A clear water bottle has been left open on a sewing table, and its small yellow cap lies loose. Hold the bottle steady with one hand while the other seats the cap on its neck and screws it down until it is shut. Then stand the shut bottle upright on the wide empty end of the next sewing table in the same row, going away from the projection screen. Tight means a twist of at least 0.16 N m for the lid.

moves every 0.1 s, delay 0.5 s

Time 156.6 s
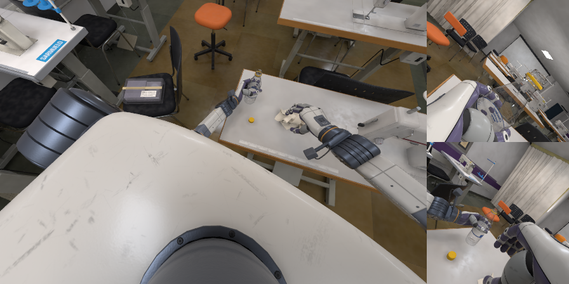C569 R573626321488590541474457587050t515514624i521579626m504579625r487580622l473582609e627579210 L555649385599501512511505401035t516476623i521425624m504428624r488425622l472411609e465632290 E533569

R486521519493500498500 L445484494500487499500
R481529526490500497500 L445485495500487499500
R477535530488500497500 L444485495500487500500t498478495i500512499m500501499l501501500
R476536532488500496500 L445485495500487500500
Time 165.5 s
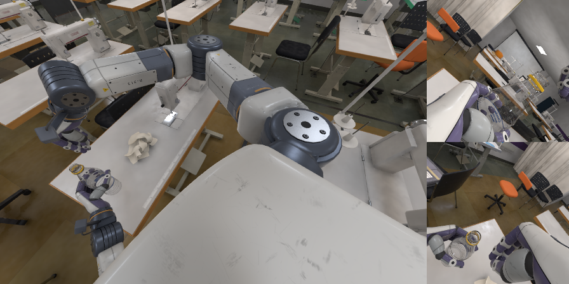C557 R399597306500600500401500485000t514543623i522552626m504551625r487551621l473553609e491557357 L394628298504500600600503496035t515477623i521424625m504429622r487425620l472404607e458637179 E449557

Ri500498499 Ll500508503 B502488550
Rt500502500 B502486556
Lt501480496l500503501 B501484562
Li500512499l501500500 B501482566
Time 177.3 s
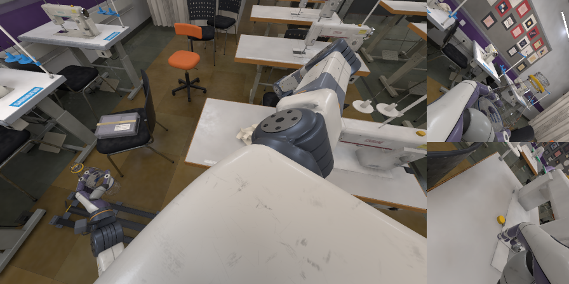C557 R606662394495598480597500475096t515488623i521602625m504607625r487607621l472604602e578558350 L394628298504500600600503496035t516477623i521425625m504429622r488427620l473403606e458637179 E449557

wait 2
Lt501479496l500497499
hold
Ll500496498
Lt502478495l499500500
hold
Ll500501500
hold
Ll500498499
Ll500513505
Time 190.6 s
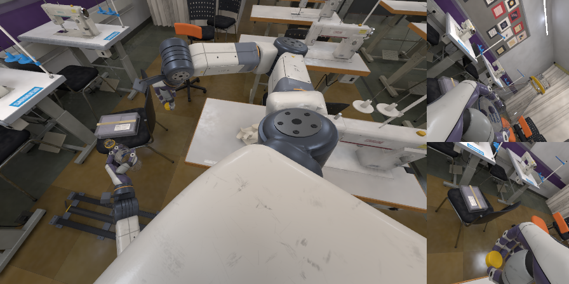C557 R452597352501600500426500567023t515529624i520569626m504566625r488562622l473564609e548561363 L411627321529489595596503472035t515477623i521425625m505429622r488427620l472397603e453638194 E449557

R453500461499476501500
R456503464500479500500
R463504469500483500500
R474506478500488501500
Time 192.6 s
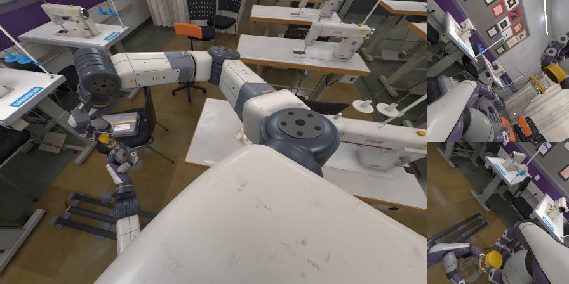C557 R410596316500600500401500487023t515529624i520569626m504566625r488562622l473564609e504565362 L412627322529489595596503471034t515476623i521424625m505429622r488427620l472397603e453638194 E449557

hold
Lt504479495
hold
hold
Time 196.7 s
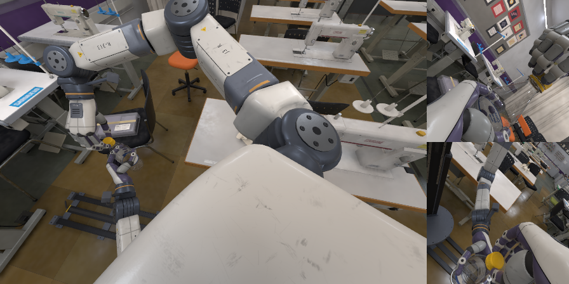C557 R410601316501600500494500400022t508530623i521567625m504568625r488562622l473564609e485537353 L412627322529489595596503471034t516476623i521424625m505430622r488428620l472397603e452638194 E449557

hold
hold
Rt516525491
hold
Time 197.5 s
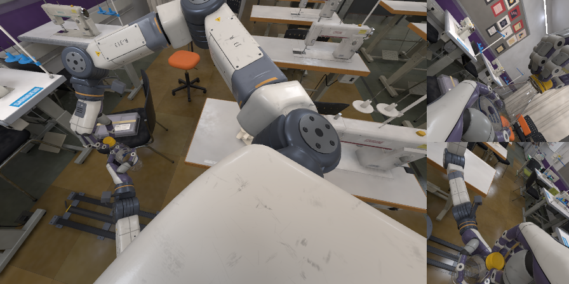C557 R410601316500600500462500407023t510529623i521566625m504568625r488562622l473564609e493533356 L412627322530489595595503470034t516476623i522424625m504430622r487428619l472397603e452638194 E449557

Rt502489500i500511500m500509500r500513500l500512500
Rt504485500i499515500m500510500l500514500
Rt504490500i499509500r500510500l500512500
Rt503496500i499503500r500507500
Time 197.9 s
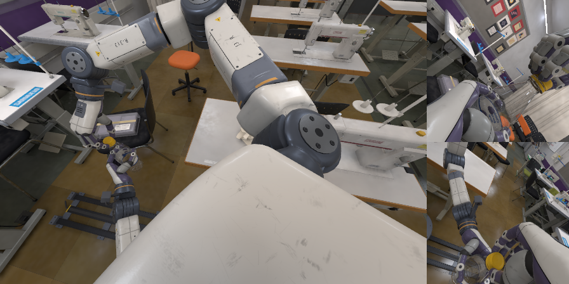C557 R410601316500600500462500407024t510528624i522566625m504568626r488562622l473564609e493533356 L412627322530489595595503470034t516476623i522424625m504430622r487429619l472397603e452638194 E449557

Rt502500500r500505500
hold
R501492501
R503479504499502501500 Lt502480495i498514498m501503499r501502500l500499499
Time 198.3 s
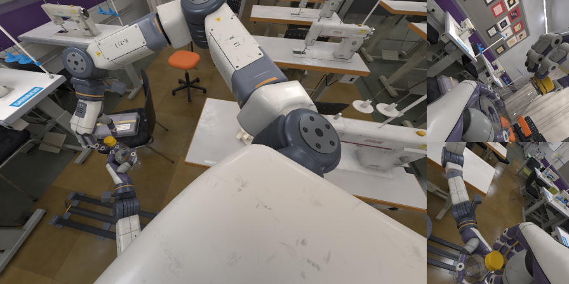C557 R410602316500600500462500408043t511518624i522576625m504576626r487572622l473575610e493533356 L412627322529489595596503471034t515476623i523424625m504430621r487429619l472397603e453638194 E449557

R511473515497507502500
R523477532493514504500
R534487546491520506500e564504520
R539494553490523508500e573511518
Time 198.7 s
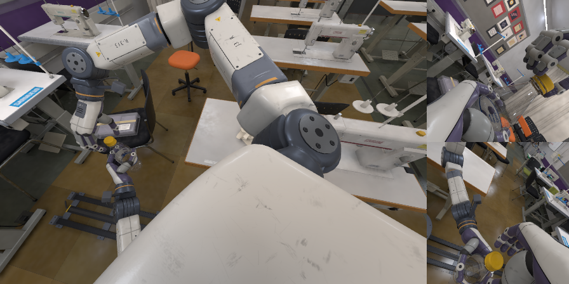C557 R410602316500600500462500408051t514514624i521580625m504580626r487579622l473581610e493533356 L412627322529489595596503471034t515476623i523424625m504430621r487429619l472397603e453638194 E449557

R540500553490523509500e575517513
R538502551490523510500e575522507
R538504550490523511500
R538505550491524511500
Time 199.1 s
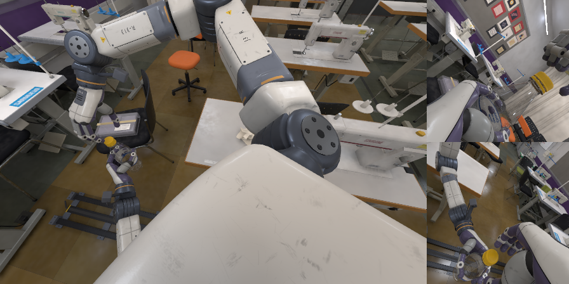C557 R414593322498600496454496411051t515514624i521580625m504580626r487580622l473581610e502531359 L412627322529489595596503471033t515475623i522424625m505430622r488429620l472397602e453638195 E449557

R536505547492522510500
R531504540493519509500
R521503528495513506500
R510502513
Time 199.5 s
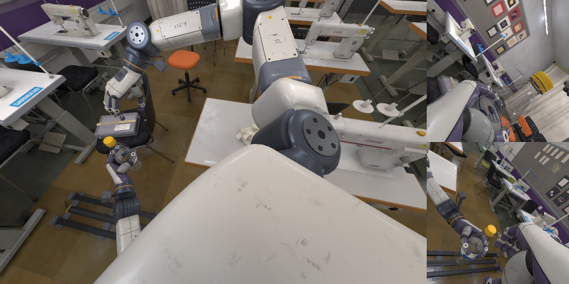C557 R428592341483597486431478431051t515514624i521580625m504580626r487580622l473581610e530536364 L412627322529489595596503471033t515475623i521424625m505430622r488429620l472396602e453638194 E449557

R502500504499502501500
R499500500
hold
hold
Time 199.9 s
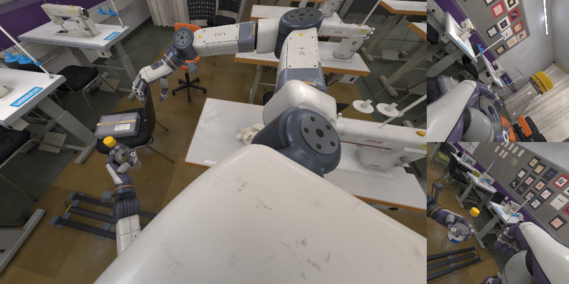C557 R441594359465592483419461457051t515514624i521580625m504580626r487580622l473581610e553546362 L412627322529489595596503471033t515475623i521424625m505430622r488429620l472396602e452638194 E449557

B500500503
B501500508
B501500515
B501501522
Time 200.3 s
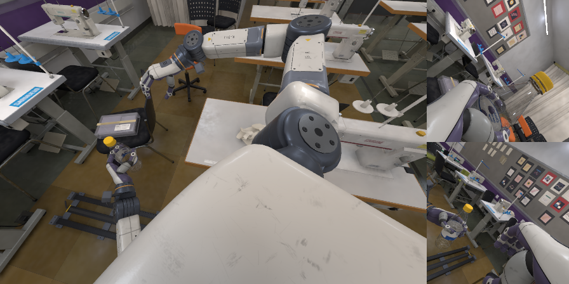C557 R443594363461590482418457463051t515514624i521580625m504580626r487580622l473581610e558548361 L412627322529489595596503471033t515475623i521424625m505430622r488429620l472396602e453638194 E449557

B502501528
B503501534
B502501539
B503501545
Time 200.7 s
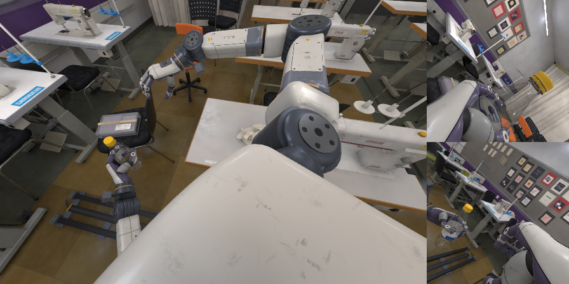C557 R443594363461590482418457463051t515514624i521580625m504580626r487580622l473581610e557547361 L412627322529489595596503471033t515475623i521424625m505430622r488429620l472396602e453638194 E449557

B504501551
B504502556
B504502561
B505501565
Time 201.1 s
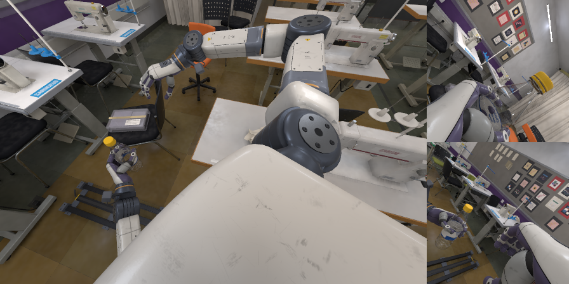C557 R443594363461590482418457463051t515514624i521580625m504580626r487580622l473581610e557547361 L412627322529489595596503471033t515475623i521424625m505430622r488429620l472396602e453638194 E449557

B506501569
B507501572
B507500575
B508500579
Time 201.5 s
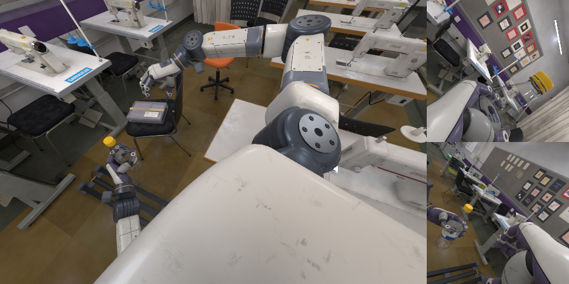C557 R443594362461590482418457463051t515514624i521580625m504580626r487580622l473581610e557547361 L412627322529489595596503471033t515475623i521424625m505430622r488429620l472396602e453638194 E449557

B508500581
B508499585
B508499585
B509498585
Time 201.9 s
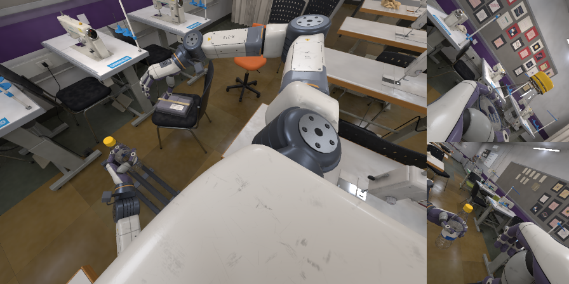C557 R443594363461590482418457463051t515514624i521580625m504580626r487580622l473581610e557547361 L412627322529489595596503471033t515475623i521424625m505430622r488429620l472396602e453638194 E449557

B509497587
B508497587
B508497588
B508496587
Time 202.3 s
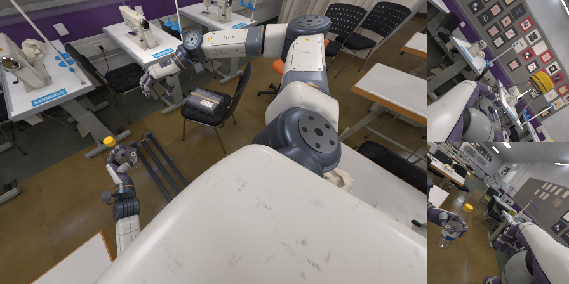C557 R443594363461590482418457463051t515514624i521580625m504580626r487580622l473581610e558547361 L412627322529489595596503471033t515475623i521424625m505430622r488429620l472396602e453638194 E449557

B507495585
B507495584
B506496582
B505495578
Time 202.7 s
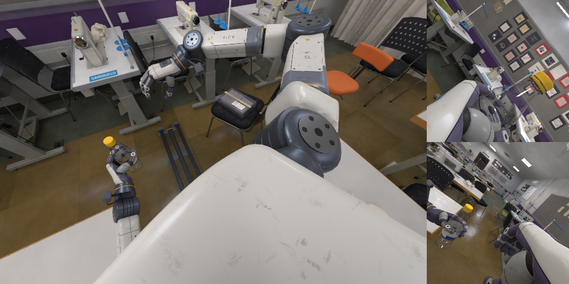C557 R443594362461590482418457463051t515514624i521580625m504580626r487580622l473581610e557547361 L412627322529489595596503471033t515475623i521424625m505430622r488429620l472396602e453638194 E449557

B505495576
B505495571
B503495568
B503496564
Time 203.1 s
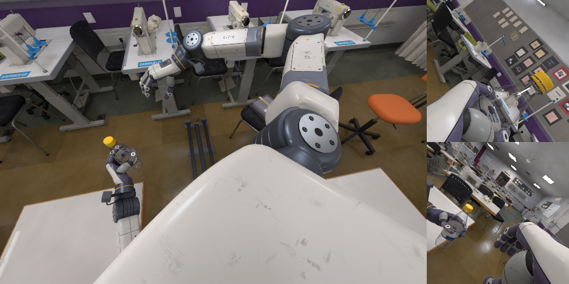C557 R443594362461590482418457463051t515514624i521580625m504580626r487580622l473581610e557547361 L412627322529489595596503471033t515475623i521424625m505430622r488429620l472396602e453638194 E449557

B503496560
B502496555
B502497550
B501497545
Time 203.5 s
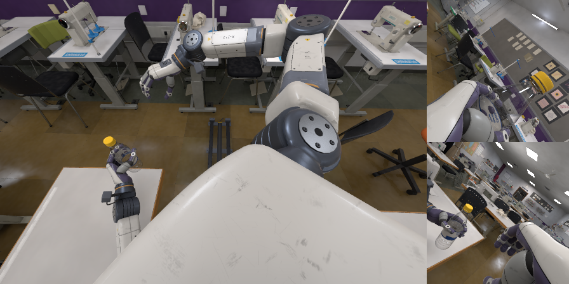C557 R443594363461591482418457463051t515514624i521580625m504580626r487580622l473581610e558547361 L412627322529489595596503471033t515475623i521424625m505430622r488429620l472396602e453638194 E449557

B501497539
B501498532
B501498527
B500499521
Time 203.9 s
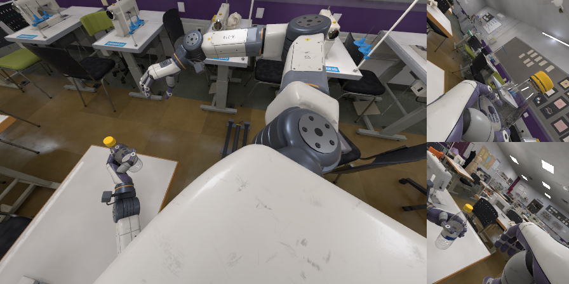C557 R443594363461591482418457463051t515514624i521580625m504580626r487580622l473581610e558547361 L412627322529489595596503471033t515475623i521424625m505430622r488429620l472396602e453638194 E449557

B500499515
B500500508
hold
hold
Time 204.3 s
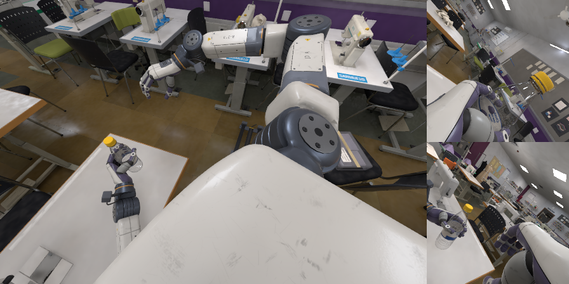C557 R443594363461590482418457463051t515514624i521580625m504580626r487580622l473581610e558547361 L412627322529489595596503471033t515475623i521424625m505430622r488429620l472396602e453638194 E449557

hold
L491508495500498500500
L480518488500496499500
L470528482500494499500
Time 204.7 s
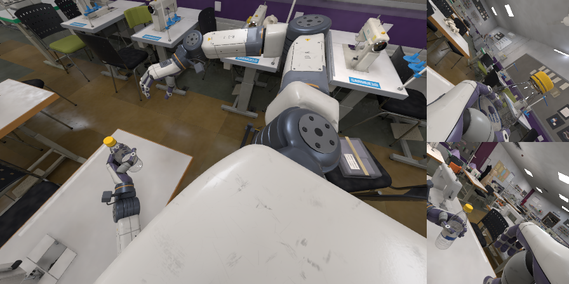C557 R443594363461590482418457463051t515514624i521580625m504580626r487580622l473581610e558547361 L412627322529489595596503471033t515475623i521424625m505430622r488429620l472396602e453638194 E449557

L464532479500492498500
L464534479500492498500
L469534482499493499500
L480531489499496499500
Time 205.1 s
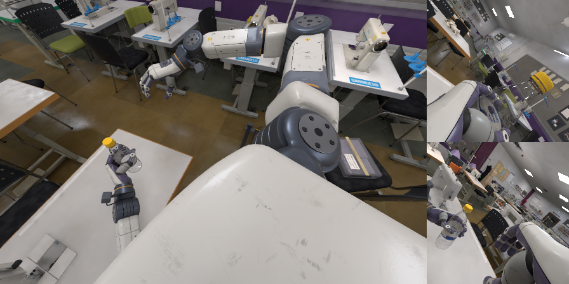C557 R443594363461590482418457463051t515514624i521580625m504580626r487580622l473581610e558547361 L410629321527489596596503473033t515475623i521424625m505430622r488429620l472396602e453638194 E449557

L490527494
L497521498500499500500e500500506
L499516499e499500505
L499511500e497500503
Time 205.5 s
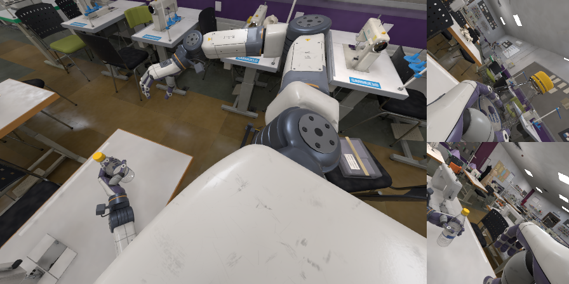C557 R443594363461590482418457463051t515514624i521580625m504580626r487580622l473581610e558547361 L396641313518488598598501482033t515475623i521424625m505430622r488429620l472396602e457638195 E449557

L500509500e497499502
L500506500e497500501
hold
L500501500
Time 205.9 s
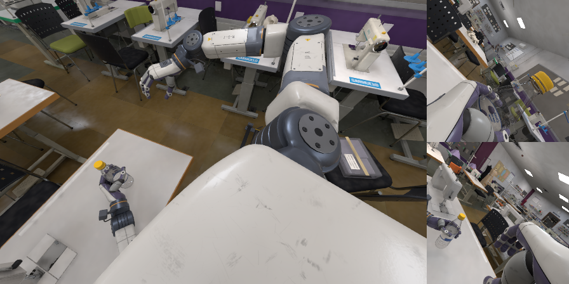C557 R443594363461590482418457463051t515514624i521580625m504580626r487580622l473581610e558547361 L392651311515489598599500485033t515475623i521424625m505430622r488429620l472396602e457638198 E449557

hold
hold
Lt501490498i500508499m500502499r500501500
Lt499500500i500501500m500501500r500501500
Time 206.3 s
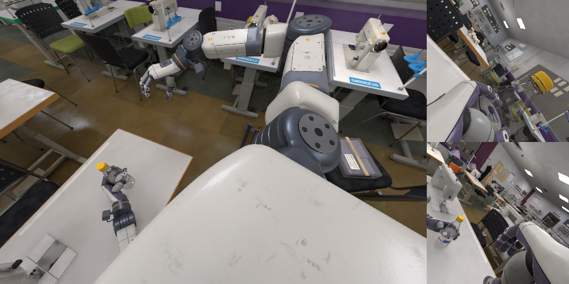C557 R443594363461590482418457463051t515514624i521580625m504580626r487580622l473581610e558547361 L392654311515489598599501485033t516475623i521424625m505430622r488429620l472396602e457638199 E449557

Lt500502500i500498500m500498500r500498500
Lt500503500i500496500m500496500r500496500
Lt500511501i499490501m500489502r500488501
Lt500525501i499476500m500476503r500479502
Lt500532499i499473498m500472503r500473502l500499500
Lt500522499i500483498r500479501
Lt499512498m500487500
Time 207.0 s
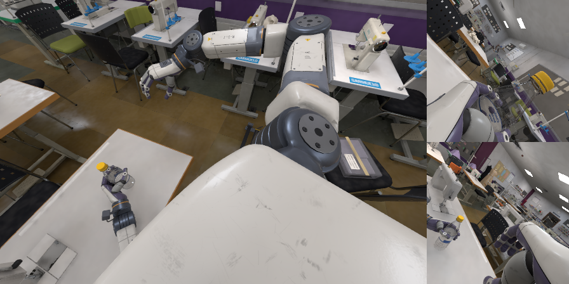C557 R443594363461590482418457463051t515514624i521580625m504580626r487580622l473581610e558547361 L392654311515489598599501485037t516478623i522423625m505430622r488428620l472396602e456638199 E449557

Lr500494499
Lm499496500
Lt500501500
hold
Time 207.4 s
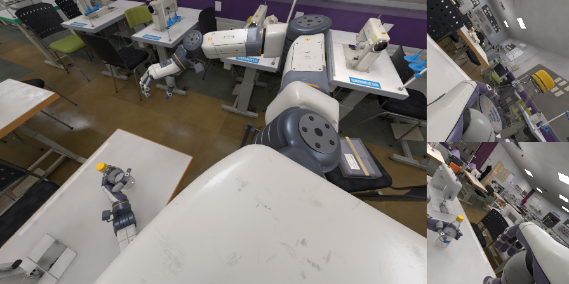C557 R443594363461590482418457463051t515514624i521580625m504580626r487580622l473581610e558547361 L392654311515489598599500485081t516500625i521400625m505407625r488407622l472396602e456638199 E449557

hold
hold
hold
L499500494
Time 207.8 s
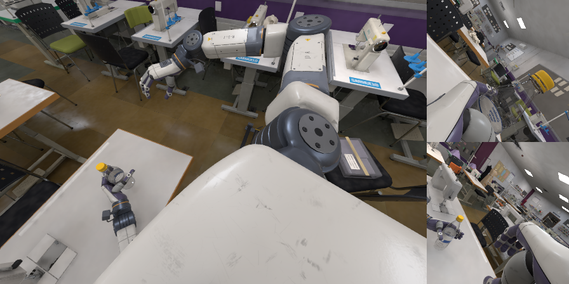C557 R443594363461590482418457463051t515514624i521580625m504580626r487580622l473581610e558547361 L392654311515489598599500485096t515512623i521394624m504395625r488394622l472395602e456638199 E449557

L497499484
L495498471
L493496460
L493492453
L493486451
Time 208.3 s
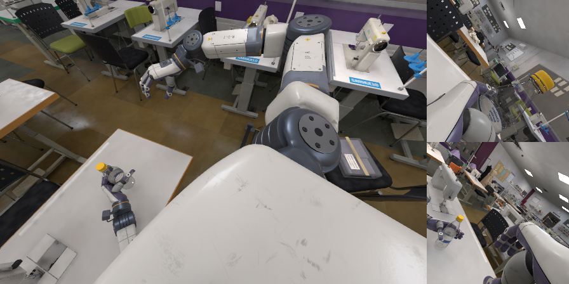C557 R443594363461590482418457463051t515514624i521580625m504580626r487580622l473581610e558547361 L392654311515489598599501485096t515512623i521394624m504394625r488394621l472395602e456638199 E449557

L493480455
L493474458
L494473463
L495476469
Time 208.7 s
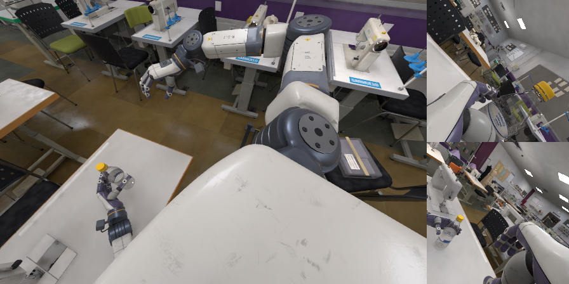C557 R443594363461590482418457463051t515514624i521580625m504580626r487580622l473581610e558547361 L390653301515489598599500485096t515512623i521394624m504394625r488394621l472395602e456638190 E449557

L497484479
hold
hold
hold
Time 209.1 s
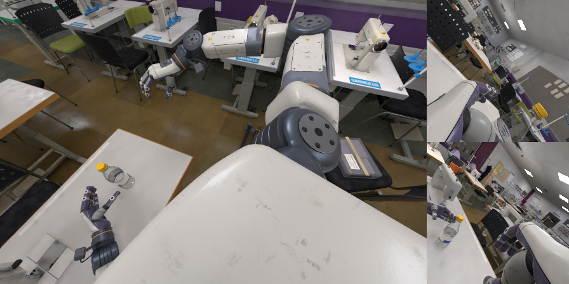C557 R443594363461590482418457463051t515514624i521580625m504580626r487580622l473581610e558547361 L388646284515489598599500485096t515512623i521394624m504394625r488394621l472395602e455635172 E449557

hold
hold
hold
hold
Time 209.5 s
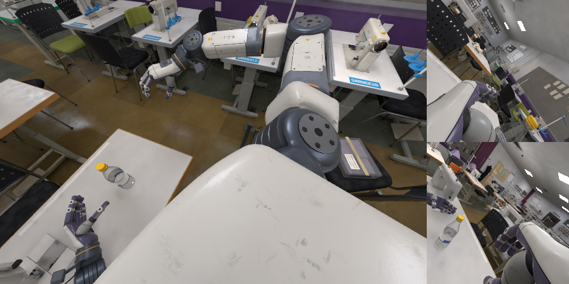C557 R443594363461590482418457463051t515514624i521580625m504580626r487580622l473581610e558547361 L387640274515489598599500485096t515512623i521394624m504394625r488394621l472395602e454632162 E449557

hold
hold
hold
hold
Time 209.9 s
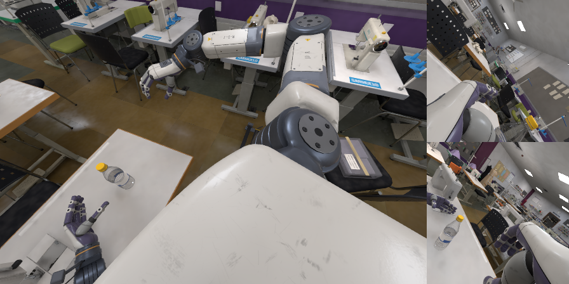C557 R443594363461590482418457463051t515514624i521580625m504580626r487580622l473581610e558547361 L387640274515489598599501485096t515512623i521394624m504394625r488394621l472395602e454632162 E449557

hold
hold
hold
hold
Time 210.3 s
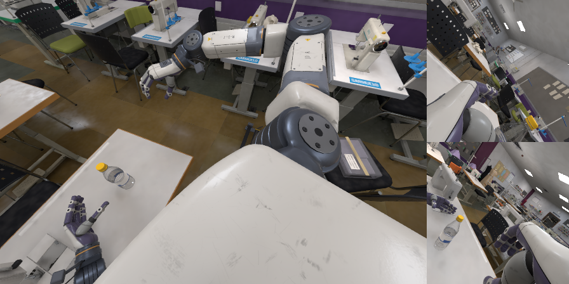C557 R443594363461590482418457463051t515514624i521580625m504580626r487580622l473581610e558547361 L386640274515489598599501485096t515512623i521394624m504394625r488394621l472395602e454632162 E449557

hold
hold
hold
hold
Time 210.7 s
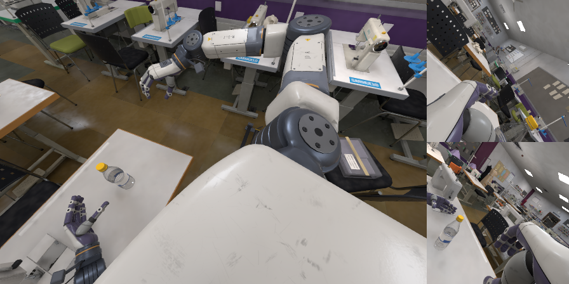C557 R443594363461590482418457463051t515514624i521580625m504580626r487580622l473581610e558547361 L386640274515489598599501485096t515512623i521394624m504394625r488394621l472395602e454632162 E449557

done
